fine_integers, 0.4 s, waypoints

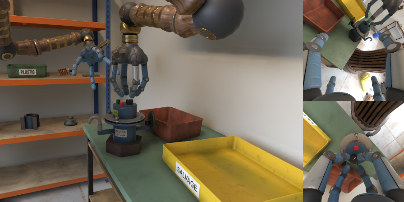R 467 11 232, 0 0 -100, 18 98 0, 38, tips 0 -29 179, 29 0 179, 0 29 179, -29 0 179. L 486 366 267, -11 -76 -64, -9 -64 76, 195, tips 0 110 179, 110 0 179, 0 -110 179, -110 0 179. Base. Camera 16 -762 401, 57 79 -22, 82 -58 4
46731,1143,23151,-2770,-31269,49,3808,0,-2902,17873,2868,2,17873,0,2866,17873,-2874,2,17869,48577,36566,26703,22668,-1578,-728,19540,0,10973,17884,10982,0,17879,-1,-10981,17880,-10984,1,17879,0,0,0

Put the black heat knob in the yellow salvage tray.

46871,1024,20364,-2806,-31264,-17,4004,0,-3013,17875,2993,2,17880,0,2992,17880,-3000,2,17876,48582,36538,26715,22668,-1578,-730,19540,0,10973,17884,10982,0,17880,-1,-10981,17880,-10983,1,17879,2,-2,1
